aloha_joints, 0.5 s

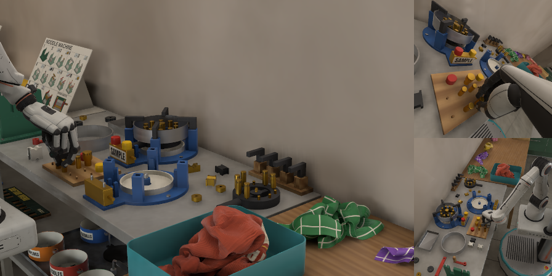R joints -48 10 125 -65 75 110, 441 205 851, 4 -4 -100, 57 -82 5, 4, tips 21 53 176, 34 79 179, 8 77 177, -14 59 80, -31 59 73. Torso joints 437. Base. Camera -455 -1437 1513, 64 70 -31, 74 -68 -1
[-0.842, 0.174, 2.184, -1.140, 1.311, 1.914, 0.03, 0.021, 0.053, 0.176, 0.034, 0.079, 0.179, 0.008, 0.077, 0.177, -0.014, 0.059, 0.080, -0.031, 0.059, 0.073, 0.437, 0.000, 0.000, 0.000]

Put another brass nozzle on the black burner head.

[-0.840, 0.120, 2.169, -1.140, 1.373, 1.839, 0.00, 0.024, 0.068, 0.171, 0.032, 0.069, 0.175, 0.008, 0.073, 0.175, -0.014, 0.060, 0.079, -0.030, 0.059, 0.072, 0.437, 0.000, 0.000, 0.000]
